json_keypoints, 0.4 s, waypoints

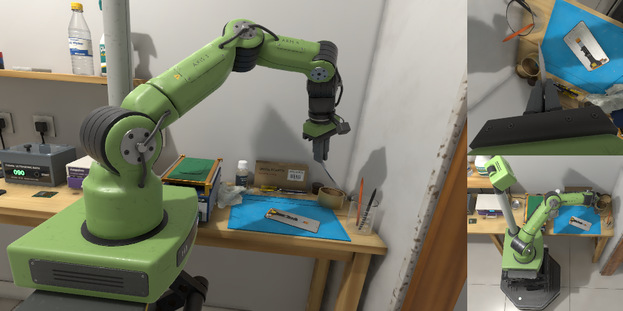R 459 334 955, 21 28 -94, -80 -50 -33, 9. Camera 236 -391 1151, -5 96 -29, 99 8 7
{"arm": {"points": [433.6, 300.2, 1067.7, 470.6, 340.9, 960.1, 447.6, 326.7, 950.7]}}

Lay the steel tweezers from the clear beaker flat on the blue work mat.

{"arm": {"points": [378.6, 328.1, 1023.7, 425.9, 355.0, 915.9, 411.7, 333.4, 907.7]}}
